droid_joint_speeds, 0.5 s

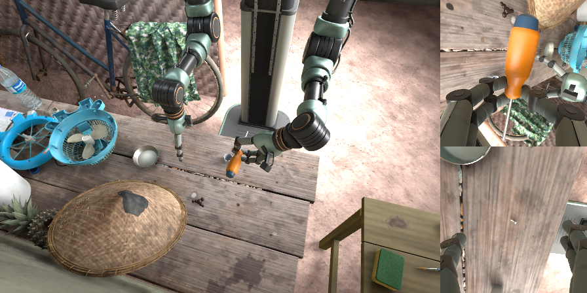R joints 2 -9 95 -9 -96 168, 428 -184 752, 0 0 -100, -98 -19 0, 126, tips 0 -73 146, 12 72 147, -12 72 147. L joints 11 -6 87 40 -96 96, 482 35 840, 0 -71 -71, 0 -71 71, 11, tips 0 15 144, 12 -14 146, -12 -10 145. Torso joints 746. Camera 856 131 1497, -49 -21 -85, -28 96 -7

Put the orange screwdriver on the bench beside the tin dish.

[0.07, 0.02, 0.07, 0.37, 0.00, -0.56, 0.30, 0.000, 0.021, 0.001, 0.000, -0.033, 0.001, 0.000, -0.031, 0.001, 0.04, -0.08, -0.06, -0.07, -0.02, 0.21, 1.00, 0.000, -0.004, -0.002, 0.000, 0.002, -0.002, 0.000, 0.004, 0.000, 0.000]
